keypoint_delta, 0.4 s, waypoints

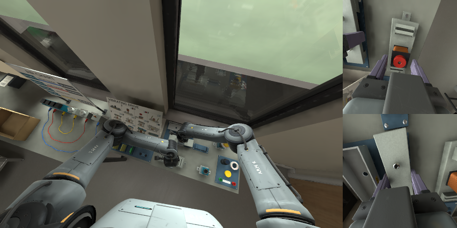R 76 940 133, 0 100 0, -25 0 -97, 58. L -2 883 -9, 0 100 0, -29 0 -96, 66. Base. Head 8 69. Camera 966, 0 93 36, 100 0 0

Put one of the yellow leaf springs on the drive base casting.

R500500500497500491503500510 L463472510499501499499501499 B500500500
